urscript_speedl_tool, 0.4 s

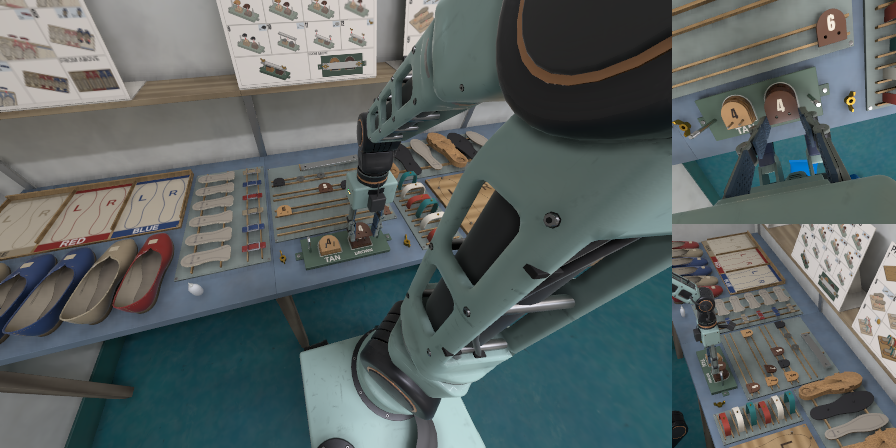R 75 477 375, 0 100 0, 97 0 25, 51. Base. Camera 552, 0 77 64, 100 0 0

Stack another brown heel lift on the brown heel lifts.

speedl(in_tool([-0.003, 0.000, 0.012, 0.00, 0.00, 0.00]), a=5)
rq_move(180)
set_base([0.000, 0.000, 0.000])
